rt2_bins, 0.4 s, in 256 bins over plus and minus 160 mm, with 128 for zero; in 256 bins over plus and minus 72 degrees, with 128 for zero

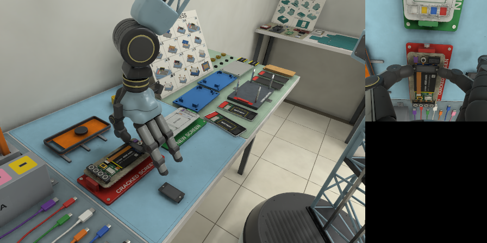R 783 32 846, 0 0 -100, -78 63 0, 49, tips 0 -38 160, 30 115 165, 0 34 160, -30 115 165. Camera 740 554 1285, -12 -82 -56, -99 7 10

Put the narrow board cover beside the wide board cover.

0 128 128 131 128 128 128 199 128 128 128 128 127 129 128 128 128 128 127 129
